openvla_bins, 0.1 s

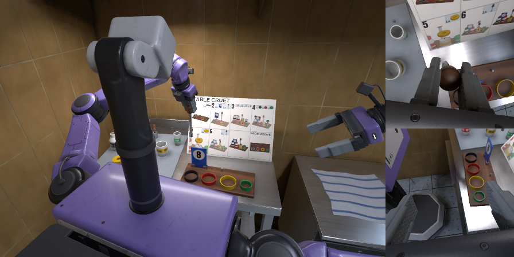R 331 29 560, -79 36 49, 23 -57 79, 94. L -9 -88 916, 26 65 72, 80 27 -53, 26. Base. Camera 648, -3 -87 -48

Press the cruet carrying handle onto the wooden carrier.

128 128 128 128 128 128 255 143 132 116 129 132 130 1 128 128 128
